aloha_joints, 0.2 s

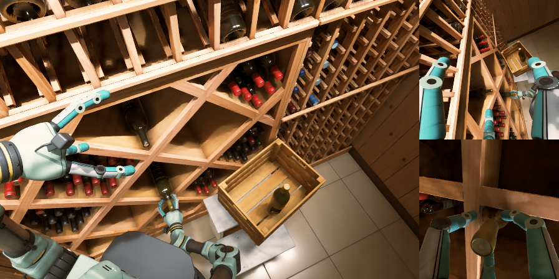R joints 42 7 -111 75 -38 -58 112, 475 137 246, 75 61 -25, -5 43 90, 49, tips 0 -33 146, 28 16 146, -28 17 146. L joints 170 19 -84 67 161 -121 164, 293 49 1169, 76 -32 -57, -47 -87 -14, 142, tips 0 82 147, 71 -41 147, -71 -41 147. Torso joints 209. Camera 109 -243 1613, 48 20 -85, 36 -93 -1
[2.965, 0.331, -1.462, 1.161, 2.815, -2.110, 2.861, 1.00, 0.000, 0.082, 0.147, 0.071, -0.041, 0.147, -0.071, -0.041, 0.147, 0.737, 0.131, -1.938, 1.315, -0.666, -1.013, 1.960, 0.35, 0.000, -0.033, 0.146, 0.028, 0.016, 0.146, -0.028, 0.017, 0.146, 0.209]

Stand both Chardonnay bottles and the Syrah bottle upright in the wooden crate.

[2.965, 0.331, -1.462, 1.161, 2.815, -2.109, 2.861, 1.00, 0.000, 0.082, 0.147, 0.071, -0.041, 0.147, -0.071, -0.041, 0.147, 0.735, 0.129, -1.939, 1.307, -0.687, -1.012, 1.976, 0.35, 0.000, -0.033, 0.146, 0.028, 0.016, 0.146, -0.029, 0.017, 0.147, 0.209]
